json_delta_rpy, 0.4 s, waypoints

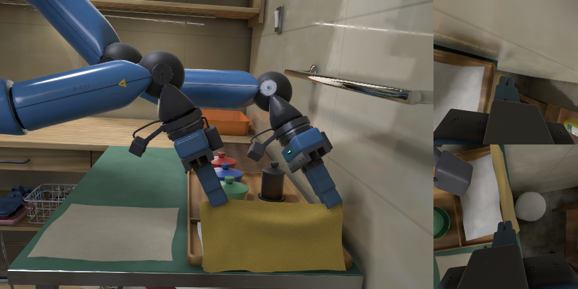R 617 104 923, 42 17 -89, 41 -91 2, 2. L 797 193 922, 59 -20 -78, 36 -80 48, 2. Base. Camera 827 -518 1159, -32 92 -22, 94 34 6

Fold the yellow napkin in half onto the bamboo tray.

{"right": {"position": {"x": -9.8, "y": 20.6, "z": -8.1}, "rotation": {"roll": -1.1, "pitch": -0.7, "yaw": 0.1}, "grip": 0.00}, "left": {"position": {"x": -8.4, "y": 19.9, "z": -7.8}, "rotation": {"roll": -0.6, "pitch": -0.3, "yaw": 0.0}, "grip": 0.00}, "base": {"forward": -0.1, "left": 0.0, "turn_left": 0.0}}
